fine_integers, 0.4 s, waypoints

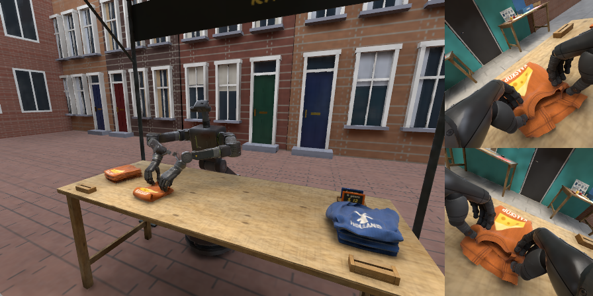R 638 27 43, 4 27 -96, 100 3 5, 20, tips 15 30 124, 21 64 125, 4 64 125, -12 65 122, -28 67 109. L 657 143 44, -1 -27 -96, -98 21 -5, 23, tips 15 -27 124, 21 -66 125, 4 -65 125, -12 -66 122, -28 -67 109. Base. Camera 1430 1049 545, -82 -53 -22, -54 84 0
63828,2674,4333,-20520,-21369,-3272,1992,1472,2951,12445,2102,6449,12513,392,6436,12503,-1246,6451,12175,-2802,6667,10937,65748,14311,4381,18395,-23005,3096,2336,1481,-2745,12432,2108,-6649,12526,365,-6515,12521,-1239,-6554,12186,-2766,-6716,10933,0,0,0

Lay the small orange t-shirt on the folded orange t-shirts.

63809,2639,4831,-20521,-21366,-3271,3445,1464,2012,12427,2103,7385,12510,387,7382,12496,-1248,7454,12177,-2789,7651,10941,65533,14370,4829,18386,-23006,3095,3734,1473,-1885,12451,2106,-7532,12496,363,-7527,12524,-1239,-7558,12188,-2774,-7727,10936,4,-20,-3
